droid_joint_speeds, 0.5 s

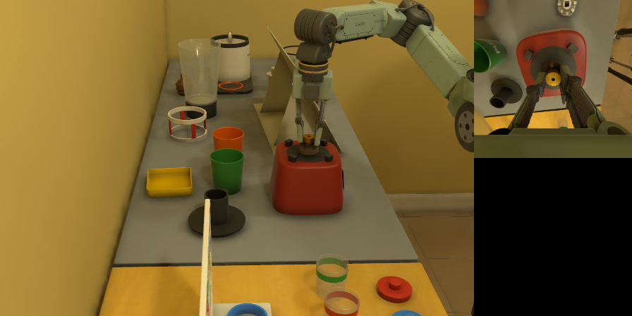R joints 67 111 -71 119 -63 95 144, 606 -12 167, 0 0 -100, -100 -5 0, 24. Torso joints 585. Base. Camera 563 1190 700, 15 -88 -45, -99 -17 0

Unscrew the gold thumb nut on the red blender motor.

[-0.06, -0.16, 0.08, 0.00, -0.08, 0.16, -2.13, 0.88, -0.001, 0.000, 0.000, 0.000]
